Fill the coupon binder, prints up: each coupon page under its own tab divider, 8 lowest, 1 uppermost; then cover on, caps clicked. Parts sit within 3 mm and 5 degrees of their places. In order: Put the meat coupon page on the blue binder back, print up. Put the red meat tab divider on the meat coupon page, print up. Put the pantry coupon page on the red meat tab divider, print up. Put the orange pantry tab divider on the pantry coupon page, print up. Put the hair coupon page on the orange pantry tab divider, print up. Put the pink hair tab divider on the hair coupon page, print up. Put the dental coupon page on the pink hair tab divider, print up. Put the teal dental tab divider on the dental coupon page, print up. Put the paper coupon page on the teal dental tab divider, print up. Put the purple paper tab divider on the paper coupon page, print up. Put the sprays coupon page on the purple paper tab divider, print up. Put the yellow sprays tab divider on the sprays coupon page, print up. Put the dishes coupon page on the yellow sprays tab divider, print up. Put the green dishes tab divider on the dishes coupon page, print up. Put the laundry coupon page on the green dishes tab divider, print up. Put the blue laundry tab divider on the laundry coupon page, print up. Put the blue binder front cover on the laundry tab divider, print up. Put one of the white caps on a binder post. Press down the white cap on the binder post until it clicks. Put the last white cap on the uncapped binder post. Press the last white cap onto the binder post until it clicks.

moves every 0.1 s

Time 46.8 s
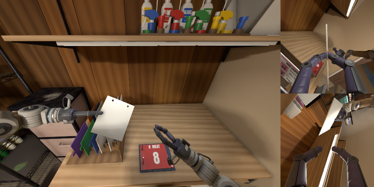C532 R521590319423459550473450418024t500479646i500520647e620596257 L455578332595518525531433432000t500507645i500493645e366547261 E498532

L545516507513518470500
L545516506513518470500
L541514504511516473500
L532512503508512479500
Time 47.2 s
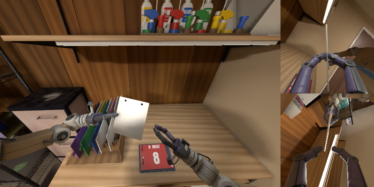C532 R520590318423459550473450418024t500479646i500520647e620596257 L475584334596472495480445419000t500507645i500493645e388574280 E498532

L521508501505507486500
L509504499502502493500
L502501498
hold
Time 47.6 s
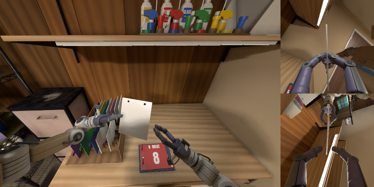C532 R520590318423459550473450418024t500479646i500520647e619596257 L478585335593464491472449419000t500507645i500493645e400585283 E498532

hold
R496495502499499499500t500504500i500495500
R491492505
R486490508i500495500
